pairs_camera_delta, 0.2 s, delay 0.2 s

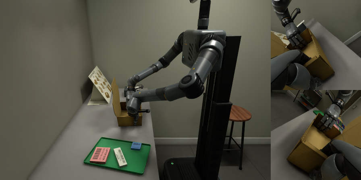R -30 143 1384, -3 96 29, -11 28 -95, 4, tips 16 36 122, 24 55 123, 6 58 123, -14 62 119. L -2 225 1152, 0 91 41, 7 41 -91, 4, tips 16 -43 123, 25 -62 123, 6 -64 123, -14 -66 119. Base. Camera 1462, -2 -94 -35

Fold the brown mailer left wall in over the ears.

R: position x=+0 y=+0 z=+0 rotation rx=+0.1 ry=+0.0 rz=-0.1 grip=-4 thumb thumb_x=+4 thumb_y=+29 thumb_z=-13 index index_x=-1 index_y=-15 index_z=-7 middle middle_x=+0 middle_y=-6 middle_z=-2 ring ring_x=+0 ring_y=-1 ring_z=+0 | L: position x=+0 y=+0 z=+0 rotation rx=+0.0 ry=+0.0 rz=-0.1 grip=-4 thumb thumb_x=+5 thumb_y=-26 thumb_z=-13 index index_x=+0 index_y=+13 index_z=-5 middle middle_x=+0 middle_y=+6 middle_z=-2 ring ring_x=-2 ring_y=+2 ring_z=+0 | base forward=+40 left=+0 turn_left=-0.4
